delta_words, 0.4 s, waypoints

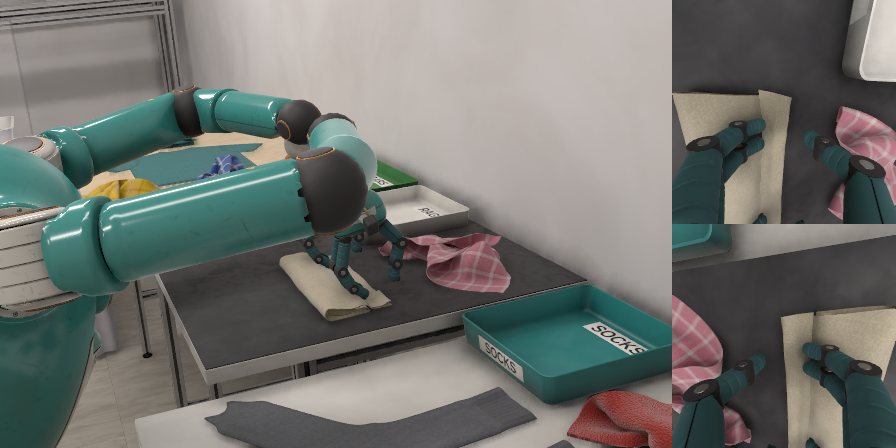R 23 470 1193, 20 98 7, -92 22 -33, 40, tips 0 -29 145, 12 28 147, -12 28 147. L -31 470 1338, 20 98 8, 92 -22 33, 40, tips 0 29 145, 12 -28 147, -12 -29 147. Base. Camera 498, -2 30 95, 100 8 0

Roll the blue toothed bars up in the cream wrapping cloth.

R left 1 up 9 tipaway 2 tipright 4 open 1t500500500i500501500m500500500 L up 8 near 1 tipaway 1 tipright 4 close 1t500501501i500500500m500500500 B500500500
